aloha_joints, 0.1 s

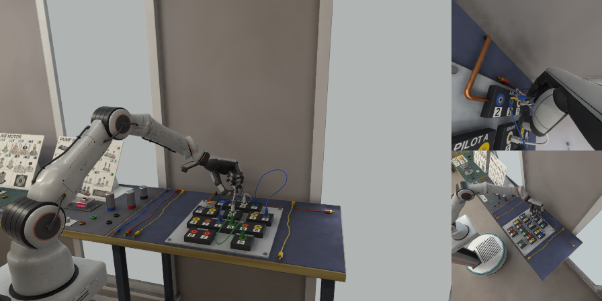R joints 14 46 73 129 -54 -123, 745 -359 924, -31 -56 -76, 87 -49 0, 5, tips 25 47 154, 25 85 156, 9 62 105, -14 57 94, -30 55 84. Torso joints 500. Base. Camera -541 -717 1477, 92 28 -26, 29 -96 -2
[0.250, 0.810, 1.274, 2.259, -0.941, -2.145, 0.04, 0.025, 0.047, 0.154, 0.025, 0.085, 0.156, 0.009, 0.062, 0.105, -0.014, 0.057, 0.094, -0.030, 0.055, 0.084, 0.500, 0.000, 0.000, 0.000]

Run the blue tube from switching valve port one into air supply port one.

[0.250, 0.810, 1.273, 2.261, -0.942, -2.145, 0.05, 0.024, 0.046, 0.155, 0.025, 0.087, 0.157, 0.009, 0.063, 0.105, -0.014, 0.057, 0.094, -0.030, 0.056, 0.084, 0.500, 0.000, 0.000, 0.000]
